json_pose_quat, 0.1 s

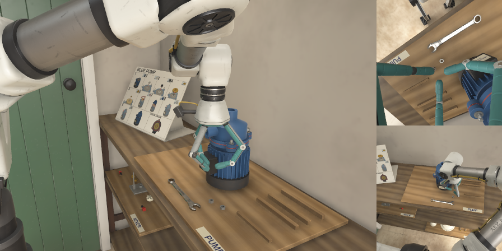R 517 -141 97, 0 0 -100, 86 51 0, 22, tips 0 -18 168, 15 8 167, -15 9 167. Camera 176 -742 460, 40 86 -31, 91 -42 1
{"arm": {"position": [0.517, -0.141, 0.097], "rotation": [0.000, -0.495, -0.869, 0.002], "gripper": 0.022, "thumb": [0.000, -0.018, 0.168], "index": [0.015, 0.008, 0.167], "middle": [-0.015, 0.009, 0.167]}}

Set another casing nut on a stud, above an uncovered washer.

{"arm": {"position": [0.523, -0.138, 0.045], "rotation": [-0.001, -0.427, -0.904, 0.001], "thumb": [0.000, -0.017, 0.167], "middle": [-0.016, 0.009, 0.167]}}
